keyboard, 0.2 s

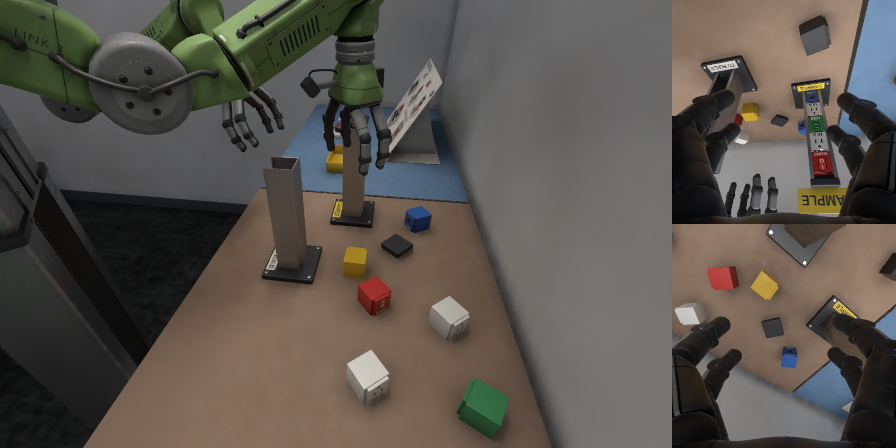R 31 239 538, 2 100 0, -49 1 87, 95, tips 18 -58 147, 18 53 147, -18 53 147, -18 -53 147. L -170 262 693, 38 91 -15, 37 0 93, 95, tips 18 57 147, 18 -53 147, -18 -53 147, -18 53 147. Base. Camera 492, 0 60 80, 100 1 0

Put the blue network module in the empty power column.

R> d41 f31 w17 i1 e2 l1 x16 thumb 0 5 0 index 0 -7 0 middle 0 -7 0 ring 0 7 0 L> x16 thumb 0 -6 0 index 0 7 0 middle 0 7 0 ring 0 -7 0
